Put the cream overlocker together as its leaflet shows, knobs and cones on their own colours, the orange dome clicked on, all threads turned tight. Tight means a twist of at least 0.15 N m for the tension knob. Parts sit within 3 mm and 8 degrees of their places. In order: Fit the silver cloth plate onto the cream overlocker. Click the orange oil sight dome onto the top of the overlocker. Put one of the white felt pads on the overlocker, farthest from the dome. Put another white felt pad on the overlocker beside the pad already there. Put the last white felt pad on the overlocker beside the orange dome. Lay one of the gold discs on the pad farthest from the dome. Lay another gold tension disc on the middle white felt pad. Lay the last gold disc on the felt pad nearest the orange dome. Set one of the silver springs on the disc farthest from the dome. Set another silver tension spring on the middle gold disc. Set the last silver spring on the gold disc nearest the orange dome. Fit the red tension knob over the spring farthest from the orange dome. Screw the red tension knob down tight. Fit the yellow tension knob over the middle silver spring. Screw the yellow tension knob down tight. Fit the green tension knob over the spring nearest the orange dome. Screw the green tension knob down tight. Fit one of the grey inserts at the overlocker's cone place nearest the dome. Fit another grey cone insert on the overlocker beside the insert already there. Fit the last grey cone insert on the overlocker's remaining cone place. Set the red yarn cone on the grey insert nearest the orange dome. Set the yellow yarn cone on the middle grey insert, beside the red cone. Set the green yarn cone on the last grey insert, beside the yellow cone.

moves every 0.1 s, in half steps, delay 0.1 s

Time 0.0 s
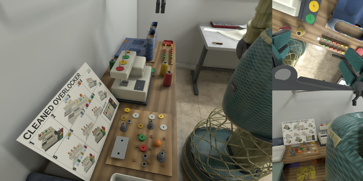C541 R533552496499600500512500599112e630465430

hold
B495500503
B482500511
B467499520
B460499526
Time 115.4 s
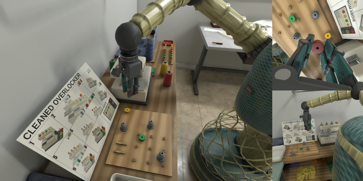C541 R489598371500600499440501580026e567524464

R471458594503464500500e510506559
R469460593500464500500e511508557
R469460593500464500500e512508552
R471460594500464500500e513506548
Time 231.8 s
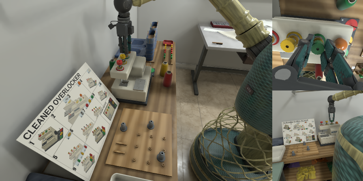C541 R482590444500600499556501583026e588511495

R500500500503606500500
R500500500501606498500e508466454
R500500500501606498500
R500500500501606498500e507468449
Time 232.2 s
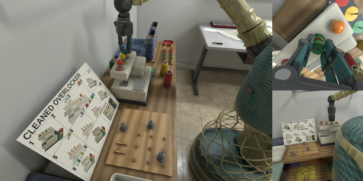C541 R481590444499600499598501519026e591503486

R502500501501606498500
R502500501502598497500e504472449
R502500501502578497500
R502500501501552498500
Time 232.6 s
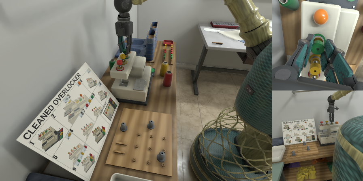C541 R481590444500600500588500453027e592497476

R500498500500526500500
hold
hold
R500498500500504500510
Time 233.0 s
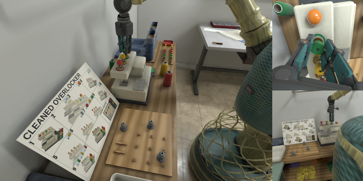C541 R481590444500600500583500444026e592497474

hold
hold
hold
R501492498
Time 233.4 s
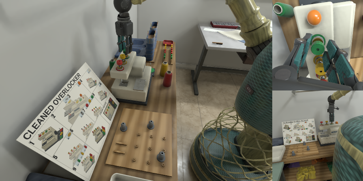C541 R481590444500600499582500443037e592497474

R501474498e506496499
R505462489e510492497
R512464469502496501500e511486488
R519476445502488501500e509484480
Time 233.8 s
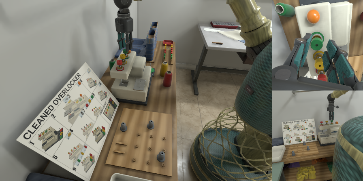C541 R483583441500600500583500444037e594495473

R527490424501478498500e507486476
R532500413500470500500e505488479
R534506414500464500500
R534510414498464499500
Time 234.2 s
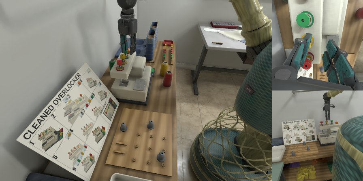C541 R489583424500600501592501462037e596492468

R532512413498464499500e497498480
R531514414498464499500e494502484
R533516415498462499500e492502480
R533516415500462500500e491502479
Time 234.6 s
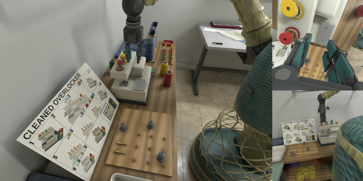C541 R496586406500600500599500488037e595491463

R533518415500464500500
R531518417498464499500
R531522417498464499500e484510474
R531528417498464499500e481512475
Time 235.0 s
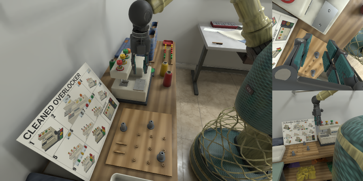C541 R503590388500600501599500516037e592492457

R530532419497464500500e480514473
R529536420499462502500e479516471
R530542423500462500500e475520470
R526548428498464499500e470524469
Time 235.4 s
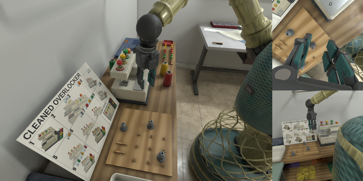C541 R510598371500600501591500542037e587496450

R524556434498464499500e470528469
R523566443500464500500e468532473
R520574451500464500500e464536475
R515582462498468499500e463540479
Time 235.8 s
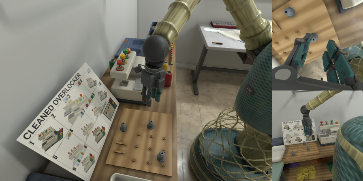C541 R514612358500600501576499565037e580502443

R511588474497476500500e464542482
R506580487499486502500e472536485
R503560495
R501536498
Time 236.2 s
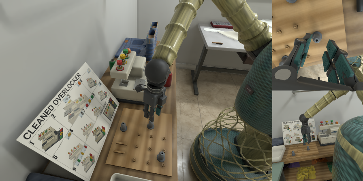C541 R516629354500600500568500574037e574510439

R500514500
hold
hold
hold
R498518499
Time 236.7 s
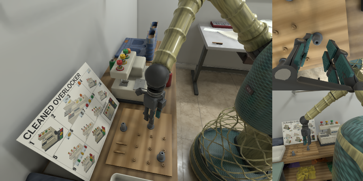C541 R516631354500600500568500574037e574511439

R497538500
R497550500e481524492
R498546499e480524493
R500536500
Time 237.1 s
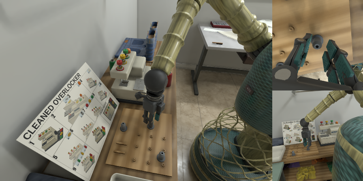C541 R515639354500600500568500574037e570515437

R501524498
hold
R500502500
hold
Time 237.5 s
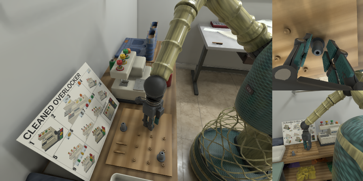C541 R515643354500600500568500573037e570516436

hold
R500500500500500500480
hold
hold
hold
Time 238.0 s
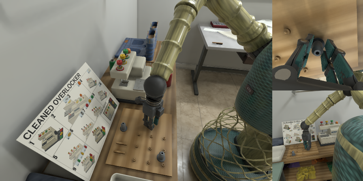C541 R515643354500600500568500573020e569516436

R500496500
R500480500
R500464503
R505452521
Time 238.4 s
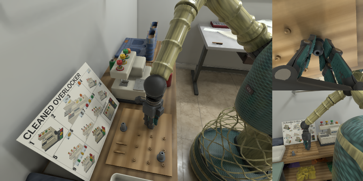C541 R515640354500600500568500574020e571514437

R511448544e523470550
R515452572e528468576
R521462595500496497500e533468589
R523470607501494498500e537470594
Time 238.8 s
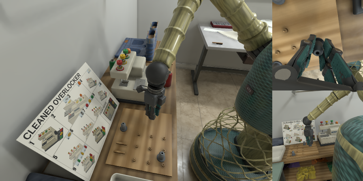C541 R518630366499600500568501574020e577507451

R525476610501494498500e538476595
R525480610501494498500e541480595
R523480609501494498500e544482594
R525484610501494498500e545488593
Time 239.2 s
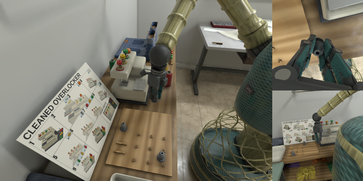C541 R522625389500600499564501577020e586502472

R525484610500494500500e549490590
R525488610502494501500e551496592
R523488609503494500500e552500590
R522490611501494498500e554504590
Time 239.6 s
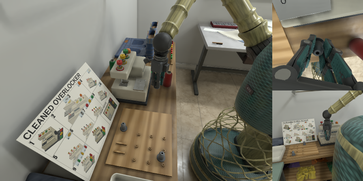C541 R528622413499600499561501579020e597501492

R521488613501494498500e558508587
R520488611e560512586
R517488612503496500500e559516583
R510488612503494500500e559520580
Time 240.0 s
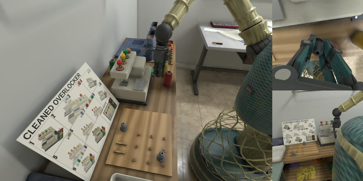C541 R532620437500600499558501582020e610504512

R504490613501494498500e558524575
R496490614501494498500e554528570
R487488613502494501500e547530562
R470488609502494501500e534530549
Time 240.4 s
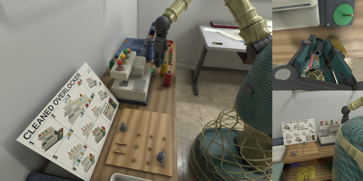C541 R532617461500600499554501584020e621510528

R455492603503494500500e515530535
R432494587503494500500e487528515
R413496568503494500500e462522498
R397496545502494501500e440520477
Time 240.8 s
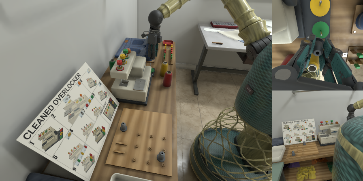C541 R521616481501600499550500587020e620517532

R388500527502494501500e425520464
R385504514502494501500e416524456
R384510512e415528455
R393522510500498503500e419534455
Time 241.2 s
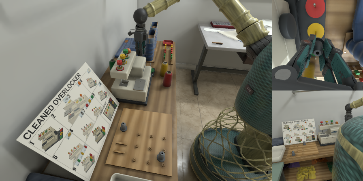C541 R498616487502600499546500589020e603522524

R407530508502498504500e427538461
R439536504
R471534499500498503500
R491522499
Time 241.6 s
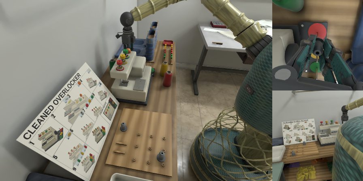C541 R482622489501600500545500589020e592529518

hold
hold
hold
R501502498
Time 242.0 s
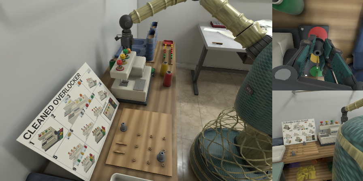C541 R481624489500600500545500589020e591529518

R503508500
R502510501
R500512500
R501520498
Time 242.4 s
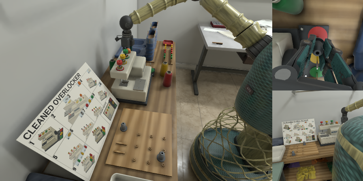C541 R481626489500600500545500589020e591530518

R501528498
R501538498
R500546500e488522504
R500546500e489522505
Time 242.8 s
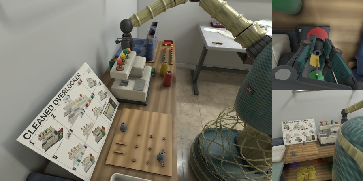C541 R481633489500600500545500589020e589533518

R500542500e490520503
R501530498
R501520498
R501510498
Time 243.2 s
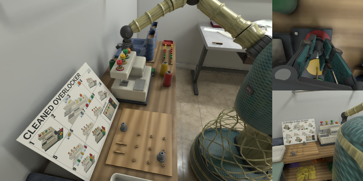C541 R481641489500600500545500589020e587536519

hold
hold
R500500500500500500515
hold
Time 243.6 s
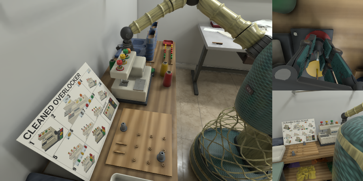C541 R481642489500600500545500589021e587536519

hold
hold
R501488498
R501470498
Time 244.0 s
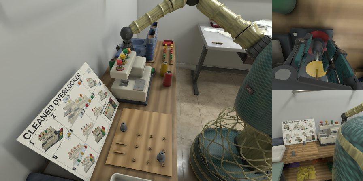C541 R481642489500600500545500589035e588536519

R501446498
R500428500e517474500
R500410497e520468499
R502398494e522462496
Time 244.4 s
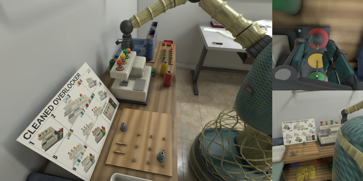C541 R482627489500600500545500589035e591530519

R504388488500498500500e523458492
R507388480e524458487
R512392469501496498500e521456483
R515398457501494498500e520456482
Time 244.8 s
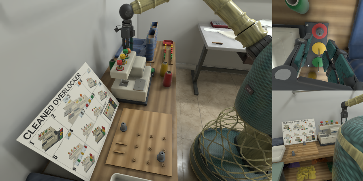C541 R483604485500600500543500590035e596521516

R521406442500494500500e519456479
R528418429500494500500e520456475
R536436418e518460474
R539452405500494500500e514462473
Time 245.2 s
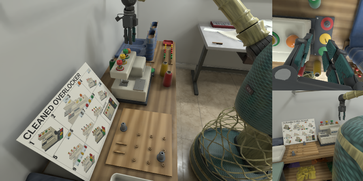C541 R489586471500600500539500592035e601511512

R540468401500494500500e510466472
R542482398500494497500e505470469
R540492394500494497500e500474466
R539500393498494499500e496476463
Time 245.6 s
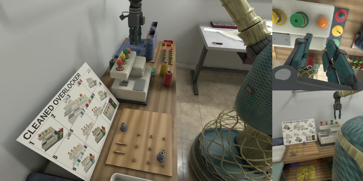C541 R498582449500600501535499594035e602504505

R534506392e492478460
R530510391500496500500e485482455
R523518391500494500500e477486450
R515524391498494499500e470492442
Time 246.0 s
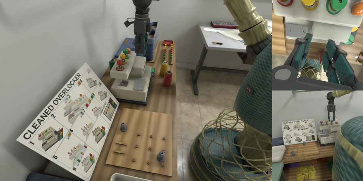C541 R505584426500600501532499595035e599500495

R507530393498494499500e463498438
R497534393498494499500e457504433
R487540396497494500500e452512430
R480546400499494502500e450520428
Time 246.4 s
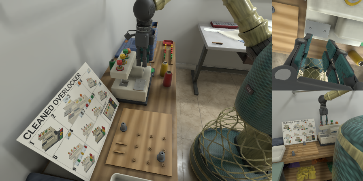C541 R505591403500600500527500596035e591500480

R472552404e444528427
R464556409500496500500e442534425
R459560412500494500500e442540425
R456560416499494502500e445546425
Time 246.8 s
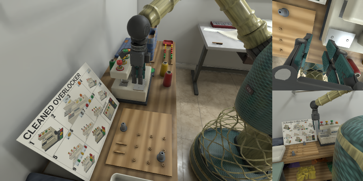C541 R498603383501600501524499597035e578508463

R455560417499494502500e450550426
R455560417499494502500e451556424
R454560416499494502500e454558423
R455562417e456562420
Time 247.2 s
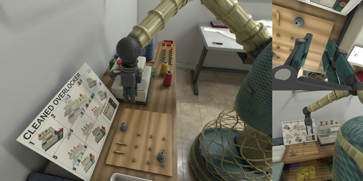C541 R488616365501600501520499598035e568519446

R460556425499498502500
R468550438
R477540460
R490536483
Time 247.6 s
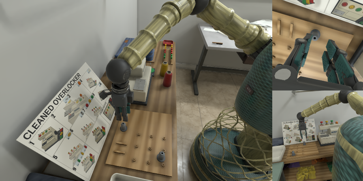C541 R482627351501600500519499598035e561531432

R496526499
R499512502
R500502500
R500500500
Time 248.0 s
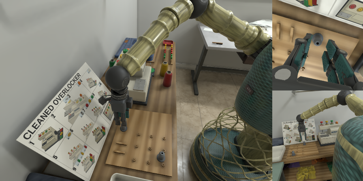C541 R481630351500600500519500598035e561532431

hold
hold
R502518501
R502538501e490520503
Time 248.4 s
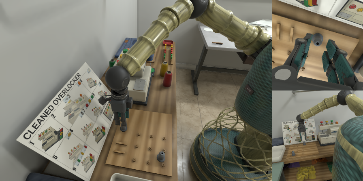C541 R481632351500600500519500598035e560532431

R500550500e486528502
R500548500
R500536500
R503524500
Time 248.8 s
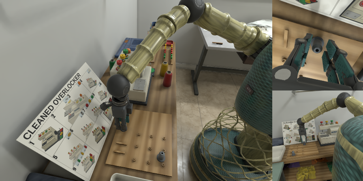C541 R481641351500600500519500598035e558538431

R502512501
hold
R500498500
hold
R500498500500500500482
hold
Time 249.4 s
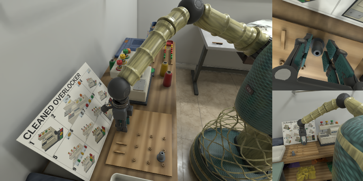C541 R481643351500600500519500598035e558538431

R500500500
hold
R500498500
R500482500
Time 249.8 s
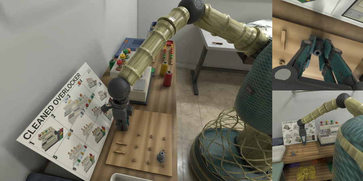C541 R481643351500600500519500598019e558538431

R502462501
R505440513
R513426531e520456538
R520418551e527446558
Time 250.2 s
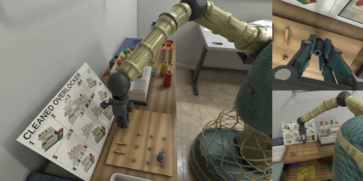C541 R482634353500600500519500598019e561531435

R528422568e532440569
R533428579e538440575
R535432583e540444579
R534436587e543448581
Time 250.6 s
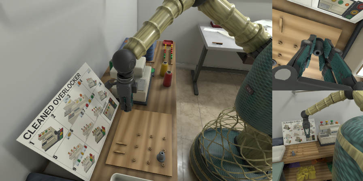C541 R488618368500600500519500598019e569518451

R534438587e546452581
R536440589e547458579
R534442590e550462579
R532444593e551466580
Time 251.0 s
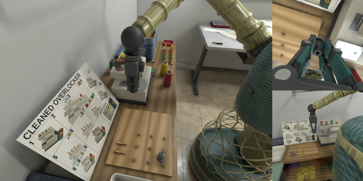C541 R495604387499600500519500598019e579508468

R531448595e553472578
R527454597e553480578
R524458602e551486577
R519464606e549490576
